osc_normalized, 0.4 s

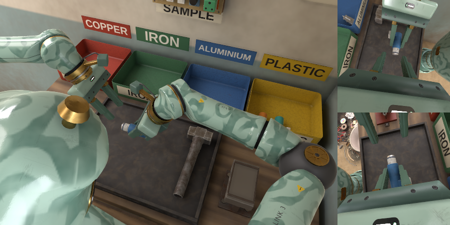R 429 88 125, -7 58 -81, 99 14 1, 28. L 429 153 181, 7 -57 -82, -99 -11 -1, 42. Base. Camera 86 -189 711, 58 29 -76, 45 -89 0

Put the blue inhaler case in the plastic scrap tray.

[0.014, -0.022, 0.015, 0.003, 0.001, -0.035, 0.67, 0.000, 0.000, 0.000, 0.000, 0.000, 0.000, 0.23, 0.000, 0.000, 0.000]
